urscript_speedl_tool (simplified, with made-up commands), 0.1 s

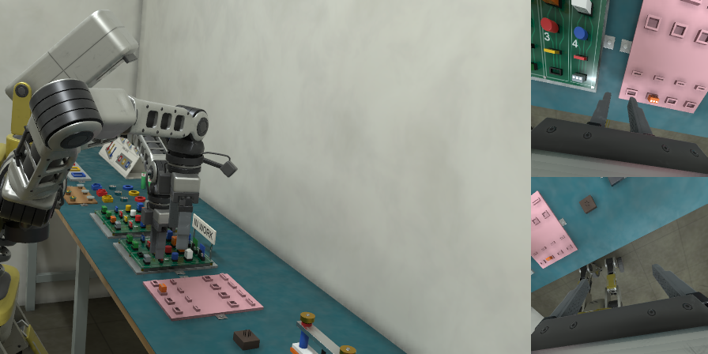R -117 412 1172, 0 100 0, 26 0 -97, 110. L -205 608 1564, 0 100 0, 47 1 -88, 31. Base. Camera 695, 3 24 97, 99 -12 0

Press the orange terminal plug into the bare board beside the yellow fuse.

right: speedl(in_tool([0.000, 0.000, 0.000, 0.00, 0.00, 0.00]), a=5)
right: rq_move(0)
left: speedl(in_tool([-0.021, 0.207, 0.054, 0.00, 0.00, 0.00]), a=5)
left: rq_move(184)
set_base([0.000, 0.000, 0.00])
